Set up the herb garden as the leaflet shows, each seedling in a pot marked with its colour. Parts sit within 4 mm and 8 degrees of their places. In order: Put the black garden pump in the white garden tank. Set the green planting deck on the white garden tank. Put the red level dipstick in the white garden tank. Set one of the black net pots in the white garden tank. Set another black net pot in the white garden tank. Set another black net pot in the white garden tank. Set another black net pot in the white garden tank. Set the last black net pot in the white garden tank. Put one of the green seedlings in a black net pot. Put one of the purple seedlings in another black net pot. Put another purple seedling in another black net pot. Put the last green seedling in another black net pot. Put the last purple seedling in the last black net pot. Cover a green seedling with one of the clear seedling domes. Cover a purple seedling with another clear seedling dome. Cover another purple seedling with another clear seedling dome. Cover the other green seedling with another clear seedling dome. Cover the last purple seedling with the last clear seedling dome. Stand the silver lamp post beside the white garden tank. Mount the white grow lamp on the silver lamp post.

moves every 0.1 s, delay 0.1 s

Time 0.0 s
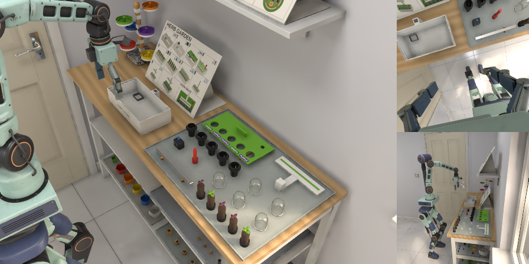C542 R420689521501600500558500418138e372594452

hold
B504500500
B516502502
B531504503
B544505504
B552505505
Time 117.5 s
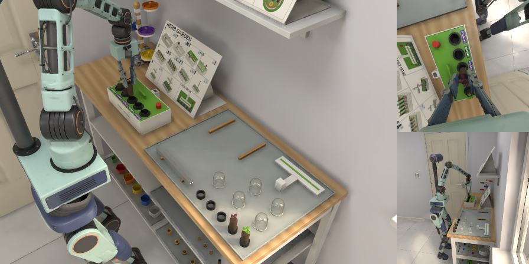C542 R425719576500600500420500440026e399603507

hold
hold
hold
R500506500
R501513500
R501517500
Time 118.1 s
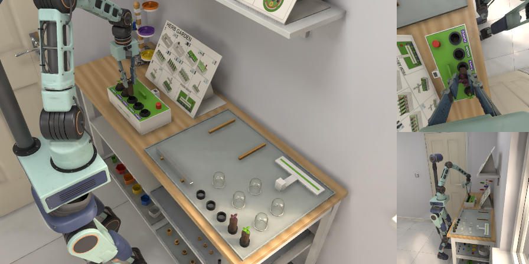C542 R425721576500600501420500440026e399603508

R500517500
R499520499
R500524499
R500523500
R500519500
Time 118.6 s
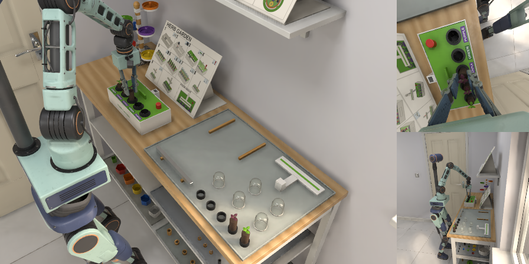C542 R425732576500600500420500440026e400607514

R500512500
R501507500500500500514
hold
R500501500
hold
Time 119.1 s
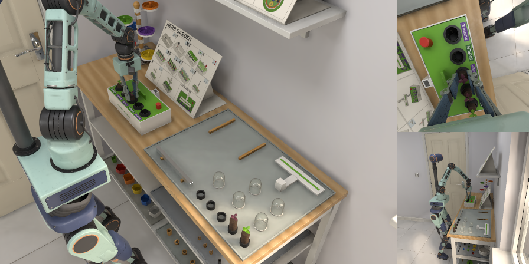C542 R425737576500600500420500440036e401608516

hold
hold
R500488500
R501476498
R507469489
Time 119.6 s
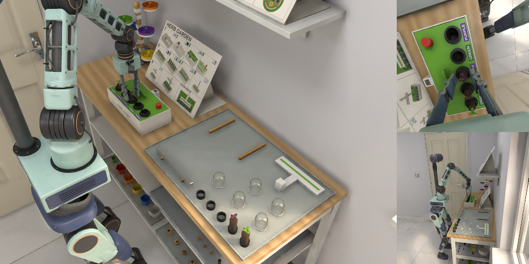C542 R426732576500600501420500440040e400606513

R514470479
R522479467
R527489459500500500503
R529494456
R529496456
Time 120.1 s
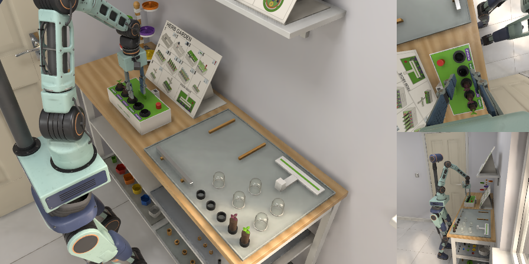C542 R438722558500600501420501440043e403599497

R529498456
R529499456
R529499456
R529499456499500500500
R529500456
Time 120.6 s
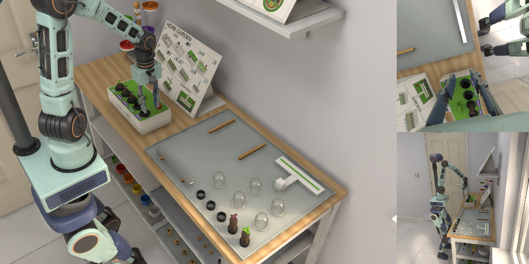C542 R456721531500600501420501440043e406595485

R529501456499500500503
R529501456
R530501455
R530501456
R529501456
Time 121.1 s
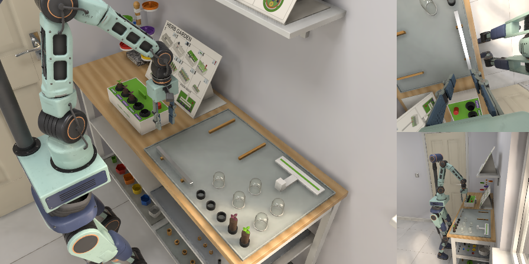C542 R472721507500600501420500440046e410595481

R529502457
R529502457
R530502456
R530502455
R530503456e523508506
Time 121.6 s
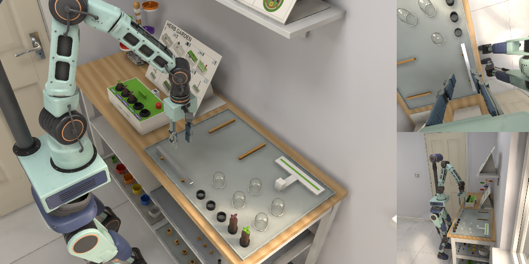C542 R489723482499600501420500440046e420597481

R530503456e525509505
R529503456e528510501
R529503455e529511498
R529504456
R530504456
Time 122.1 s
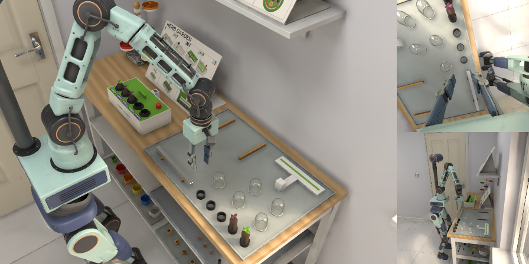C542 R505724458499600500420500440046e436604481

R529504457
R529504456
R529505456
R529505456
R530506456
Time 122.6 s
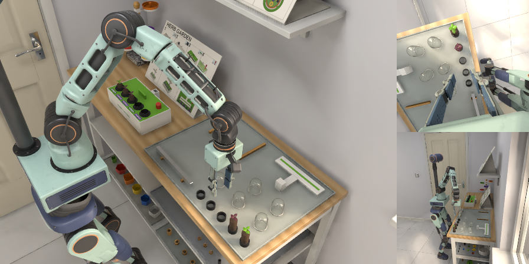C542 R520727437499600500420499440046e454614473

R530506456
R528507459
R525507462
R519506470
R514505479
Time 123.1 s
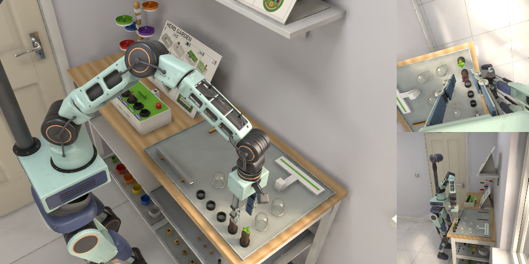C542 R534730415499600500420499440046e468628460

R507502491
R502500498
hold
hold
R500508500
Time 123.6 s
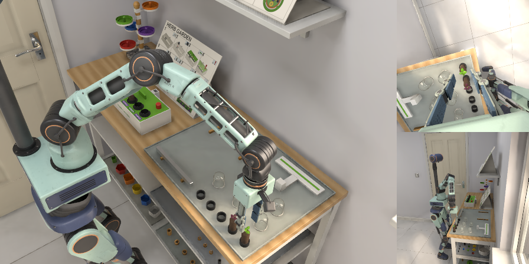C542 R536731413500600500420500440046e469630458

R499517500
R499524500
R500524500
R500520500
R500515500
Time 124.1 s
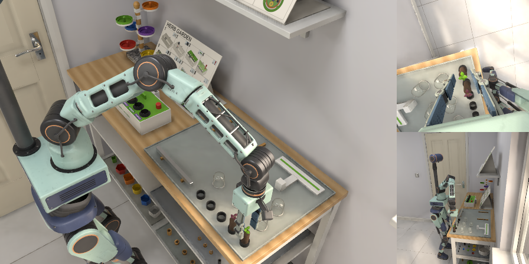C542 R536742413500600500420500440046e472634458

R500509500
R500506501
hold
hold
R500499500500500499479
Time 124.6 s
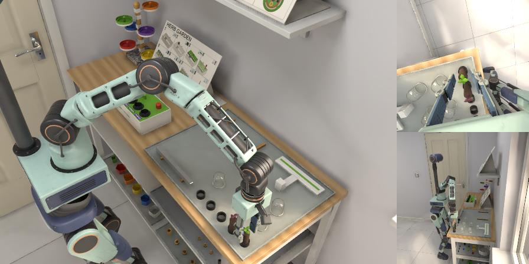C542 R536745413500600500420500440045e472635457

hold
hold
hold
hold
hold
R500488500500500501500
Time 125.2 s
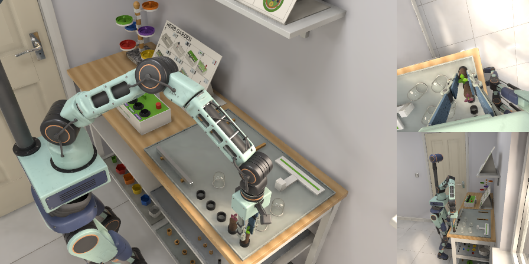C542 R536744413501600500420501440026e472635458

R499474501
R497460505
R492454511e483476513
R486454520e478471519
R481460530
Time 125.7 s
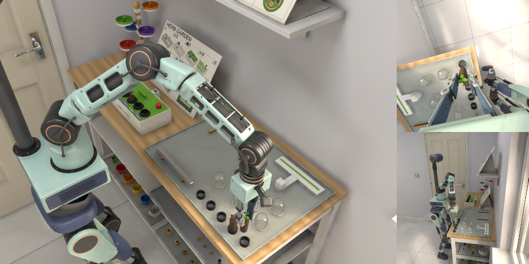C542 R533724418500600500420500440026e464624463

R477467536
R474473540
R472479543
R471484544
R470488545
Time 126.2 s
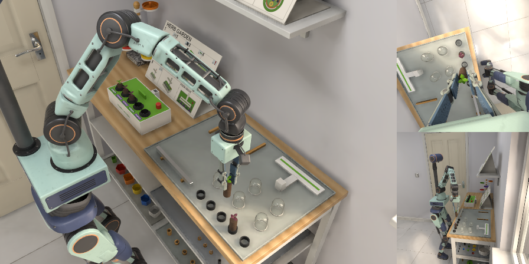C542 R516709442501600500420500440026e444607475

R470491545
R470493546
R470494546
R470496546
R469498546
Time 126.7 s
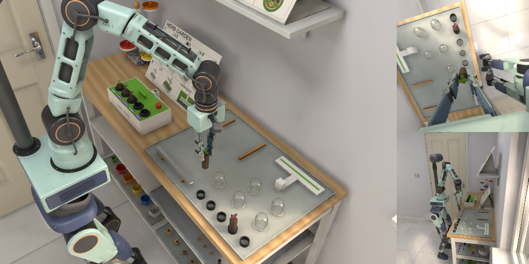C542 R499706467501600499420500440026e423598477

R470499546
R469500547
R470501546
R470502545
R469503546
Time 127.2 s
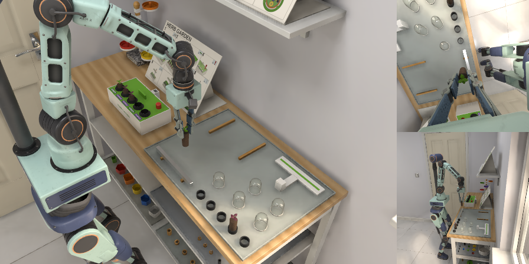C542 R482707493501600499420500440026e409594473

R469503546
R471504546
R470505546
R470505546
R470506545
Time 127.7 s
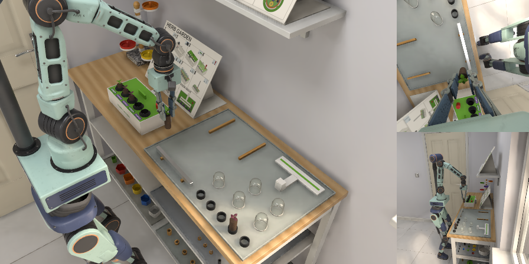C542 R467709515501600500420500440026e405594473

R470507545
R470507546
R471507545
R470508546
R471509545
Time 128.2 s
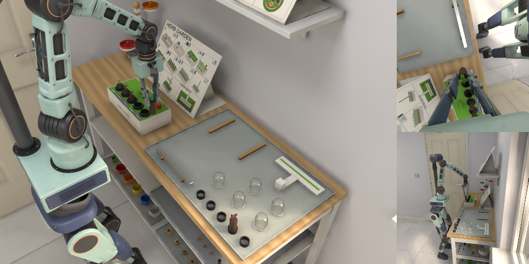C542 R450713540500600500420500440026e405595483

R471510544
R472510543
R474510541
R480508532
R486505521
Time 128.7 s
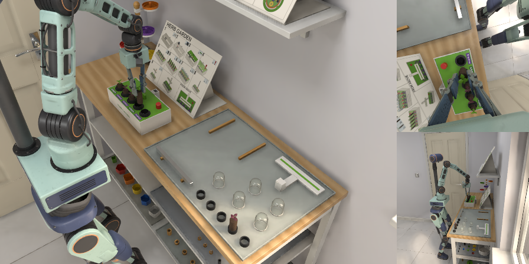C542 R436718563500600500420500440026e405599497

R493503510
hold
hold
hold
hold
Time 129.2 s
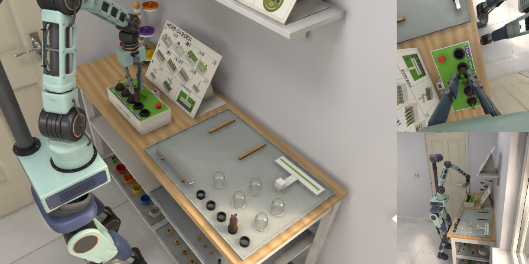C542 R434719565500600501420500440026e405599498

hold
R500506501
R500513501
R500516501e499505511
R500516500
R499520500
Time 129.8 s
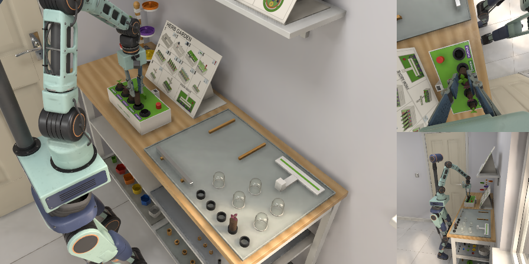C542 R434724565500600500420500440026e405601502

R500524499
R501522500
R500518500
R500512500
R500507500500500500514
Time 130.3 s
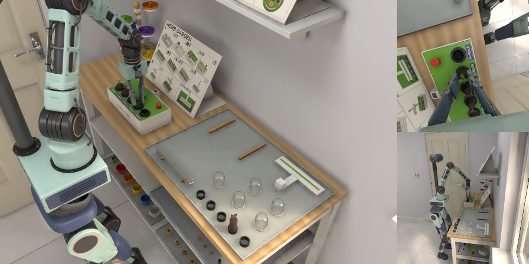C542 R433735565500600500420500440026e407604509

hold
hold
hold
hold
hold
R500488500
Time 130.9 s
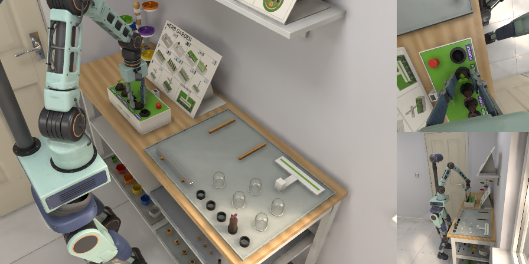C542 R434736565500600500420500440040e407605509

R501475498
R508468488
R516471476500500500503
R523480464
R528490457
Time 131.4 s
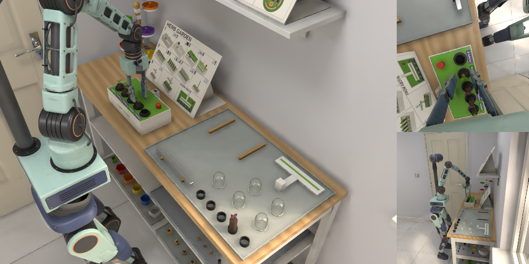C542 R439723558500600501420501440042e406598495

R529496455
R530497454
R530498453
R530499453
R530500454
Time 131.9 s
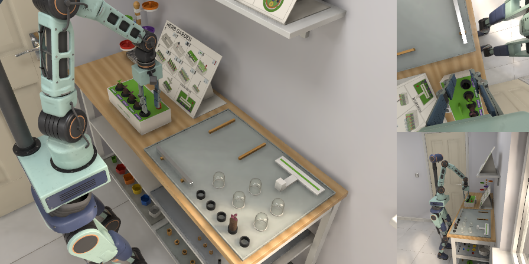C542 R457721530500600501420500440043e408595483

R530501454499500500503
R530501454
R531501454
R531502454
R530502455
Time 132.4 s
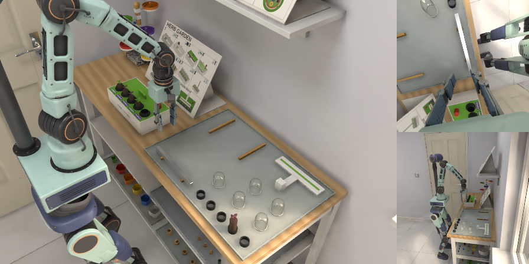C542 R474722505499600501420500440046e412595479

R530502454
R530503454
R530503454500500499500
R530503454
R530504454
